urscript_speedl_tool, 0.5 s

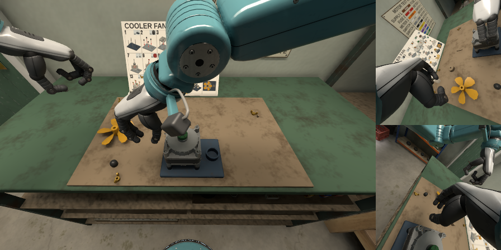R -94 248 186, 1 100 0, -96 1 26, 24, tips 15 28 124, 24 67 125, 7 67 125. L -284 196 299, 0 100 0, -71 0 -70, 13, tips 17 -27 106, 17 -67 107, 6 -43 75. Base. Head 0 48. Camera 399, 0 74 67, 100 0 0

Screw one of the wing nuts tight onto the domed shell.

speedl(in_tool([0.080, 0.134, 0.127, 0.00, 0.00, -0.62]), a=5) # right
rq_move(191) # right
set_thumb([0.000, 0.000, 0.000]) # right
set_index([0.000, 0.000, 0.000]) # right
set_middle([0.000, 0.000, 0.000]) # right
speedl(in_tool([0.000, 0.000, 0.000, 0.00, 0.00, 0.00]), a=5) # left
rq_move(221) # left
set_thumb([0.000, 0.000, 0.000]) # left
set_index([0.000, 0.000, 0.000]) # left
set_middle([0.000, 0.000, 0.000]) # left
set_base([0.000, 0.000, 0.000])
set_head([0.00, 0.00])
